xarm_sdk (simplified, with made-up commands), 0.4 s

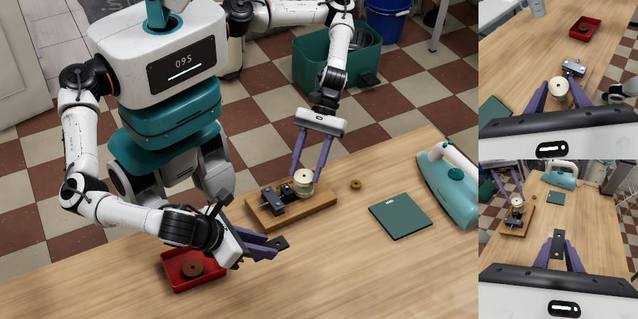R 626 -131 1060, 12 69 -71, 98 -17 0, 31. L 455 140 960, 31 -64 -70, -90 -43 0, 52. Base. Camera 1206 -596 2078, -57 41 -71, 61 79 -4
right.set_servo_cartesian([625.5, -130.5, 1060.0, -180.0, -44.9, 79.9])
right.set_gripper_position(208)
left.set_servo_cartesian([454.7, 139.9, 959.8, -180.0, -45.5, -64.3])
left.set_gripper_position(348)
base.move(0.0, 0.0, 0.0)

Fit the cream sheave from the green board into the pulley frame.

right.set_servo_cartesian([625.4, -130.7, 1060.2, -180.0, -44.9, 80.0])
right.set_gripper_position(3)
left.set_servo_cartesian([455.2, 140.7, 949.9, -179.9, -45.6, -64.3])
left.set_gripper_position(282)
